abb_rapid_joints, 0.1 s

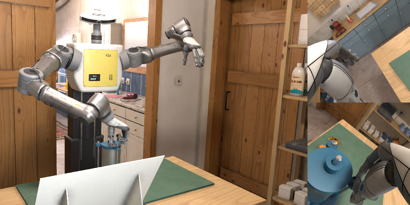R joints 59 51 -74 76 -63 54 108, 615 -144 183, 0 0 -100, -2 100 0, 0, tips 18 39 122, 19 63 124, 7 47 76, -11 43 68. L joints 69 97 -40 136 86 -79 62, 521 340 553, 0 0 -100, -100 0 0, 104, tips 9 10 133, 25 -112 135, 7 -113 135, -11 -113 131. Torso joints 933. Base. Camera 1878 -830 626, -81 56 -16, 56 83 4
T_ROB_R: MoveAbsJ [59.4,51.0,-73.6,75.8,-63.2,54.1,108.3], vmax, fine, tool0;
T_ROB_R: g_MoveTo 0.2;
T_ROB_R: Set_thumb [17.7,38.6,122.1];
T_ROB_R: Set_index [19.3,62.9,124.2];
T_ROB_R: Set_middle [7.2,47.2,75.9];
T_ROB_R: Set_ring [-10.7,43.3,68.1];
T_ROB_L: MoveAbsJ [68.9,97.4,-40.1,136.3,86.0,-79.1,61.7], vmax, fine, tool0;
T_ROB_L: g_MoveTo 103.7;
T_ROB_L: Set_thumb [8.8,9.9,133.1];
T_ROB_L: Set_index [24.9,-112.5,134.8];
T_ROB_L: Set_middle [6.5,-112.5,135.3];
T_ROB_L: Set_ring [-11.4,-113.2,131.3];
Set_torso [933.0];
Set_base [0.0,0.0,0.0];

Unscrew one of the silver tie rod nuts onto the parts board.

T_ROB_R: MoveAbsJ [61.0,46.8,-73.4,68.6,-60.3,65.8,92.3], vmax, fine, tool0;
T_ROB_R: g_MoveTo 0.0;
T_ROB_R: Set_thumb [17.7,46.6,119.1];
T_ROB_R: Set_index [20.7,53.4,120.0];
T_ROB_R: Set_middle [7.2,47.2,72.9];
T_ROB_R: Set_ring [-10.7,43.5,65.9];
